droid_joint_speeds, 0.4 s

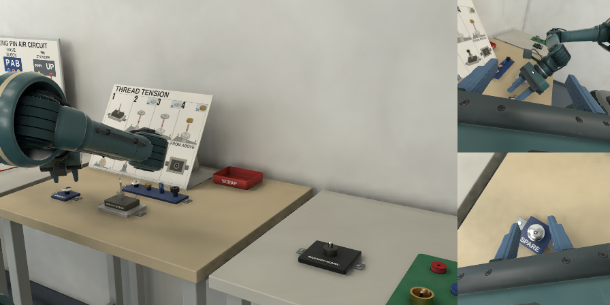R joints 64 20 -86 107 -149 72 61, 475 42 58, 55 30 -78, 49 -87 1, 45. L joints 29 36 -8 94 -57 84 -59, 456 165 242, -3 -100 -7, -100 2 6, 110. Torso joints 418. Base. Camera -757 -913 574, 90 33 -29, 34 -94 -1

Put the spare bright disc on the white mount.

[-0.07, 0.00, -0.04, -0.03, -0.09, -0.06, 0.02, 0.59, 0.00, 0.00, 0.00, 0.00, 0.00, 0.00, 0.00, 0.00, 0.000, 0.000, 0.000, 0.000]
